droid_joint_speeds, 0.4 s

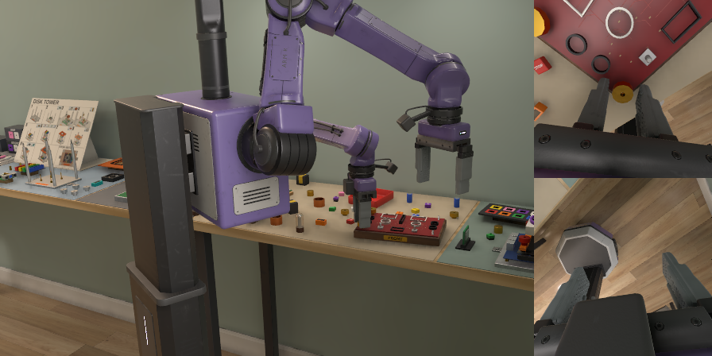R joints 170 -19 -33 126 44 -68 -27, 363 -370 244, 0 0 -100, 0 -100 0, 94. L joints 80 14 87 96 -68 -104 -87, 427 -37 49, 0 0 -100, -37 -93 0, 35. Torso joints 722. Base. Camera -508 -1185 600, 48 83 -28, 86 -51 -5

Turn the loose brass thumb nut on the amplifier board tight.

[0.00, 0.00, 0.00, 0.00, 0.00, 0.01, -0.01, 0.00, 0.22, -0.02, -0.22, 0.00, 0.08, 0.25, 1.86, 0.63, 0.003, 0.000, 0.000, 0.000]
